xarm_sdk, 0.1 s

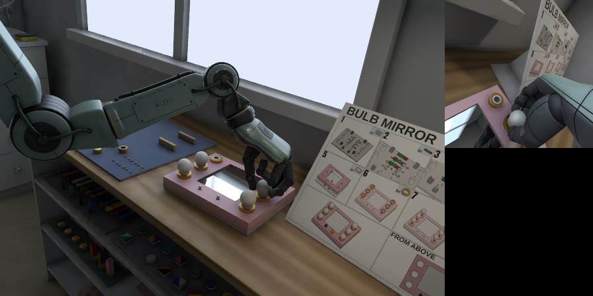R 601 -329 72, 0 0 -100, 44 -90 0, 26, tips 19 32 148, 31 77 150, 9 78 150, -14 52 67. Base. Camera -21 -716 498, 69 58 -43, 67 -74 9
arm.set_servo_cartesian([601.4, -329.5, 72.3, -180.0, -0.2, 25.9])
arm.set_gripper_position(188)
arm.move_thumb(18.8, 32.4, 148.4)
arm.move_index(31.4, 76.5, 149.8)
arm.move_middle(8.6, 77.6, 149.7)
arm.move_ring(-13.5, 51.7, 67.1)
base.move(0.0, 0.0, 0.0)

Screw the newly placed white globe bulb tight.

arm.set_servo_cartesian([601.5, -328.8, 73.3, -180.2, 0.5, 8.9])
arm.set_gripper_position(79)
arm.move_thumb(20.3, 45.9, 145.5)
arm.move_index(30.3, 70.3, 147.8)
arm.move_middle(8.0, 70.8, 147.6)
